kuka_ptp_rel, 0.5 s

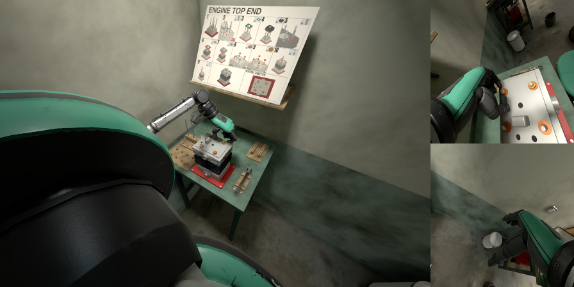R joints 18 73 28 112 78 -103 14, 379 -440 493, 0 0 -100, 100 0 0, 96, tips 15 -12 123, 21 106 124, 4 106 125, -13 107 122, -28 104 102. L joints 7 52 1 99 84 -81 -56, 422 340 186, 0 0 -100, -46 89 0, 10, tips 17 -29 106, 17 -65 108, 7 -44 73, -10 -40 63, -22 -40 56. Torso joints 405. Base. Head 43 45. Camera 65 56 640, 51 48 -71, 68 -73 -1

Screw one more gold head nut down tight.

R: PTP_REL {A1 0.06, A2 0.19, A3 -0.39, A4 -0.18, A5 0.04, A6 0.31, A7 0.01}
L: PTP_REL {A1 -13.83, A2 -8.09, A3 6.49, A4 20.74, A5 -43.16, A6 5.82, A7 65.75}
L: GRIP(10.6)
L: SET_ring({ring_x 0.0, ring_y 0.1, ring_z 1.1})
L: SET_little({little_x 0.0, little_y 0.2, little_z 2.2})
